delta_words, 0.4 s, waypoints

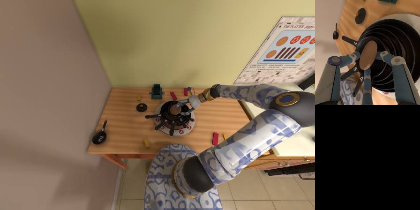R 152 585 434, -74 67 1, 67 74 0, 40, tips 0 -29 148, 24 13 147, -25 13 148. Base. Head 0 52. Camera 707, 0 78 62, 100 0 0

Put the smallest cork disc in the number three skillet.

R right 3 down 1 away 1 tipright 3 open 12t500499500i505511499m499512497 B500500500
